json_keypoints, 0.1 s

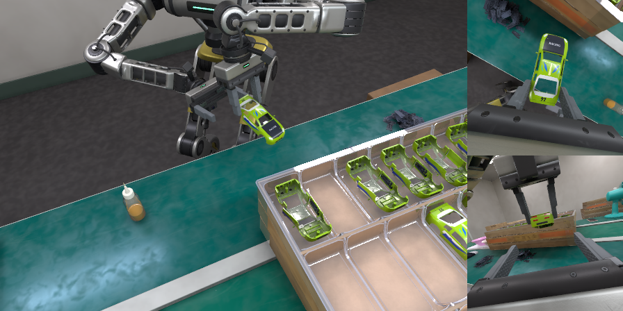R 410 200 156, 44 89 11, 90 -45 0, 110. L 444 267 207, 10 19 -98, 89 -45 0, 56. Camera 1073 517 754, -62 -29 -73, -37 93 -6
{"right": {"points": [356.7, 93.2, 142.5, 351.7, 228.9, 156.3, 468.1, 171.0, 156.0]}, "left": {"points": [431.9, 243.6, 324.2, 477.5, 249.8, 207.1, 409.7, 283.9, 207.1]}}

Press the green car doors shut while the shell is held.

{"right": {"points": [354.4, 79.2, 143.5, 349.3, 214.9, 157.2, 465.7, 157.0, 157.0]}, "left": {"points": [438.2, 255.3, 330.6, 480.5, 264.7, 214.0, 422.4, 295.9, 214.1]}}
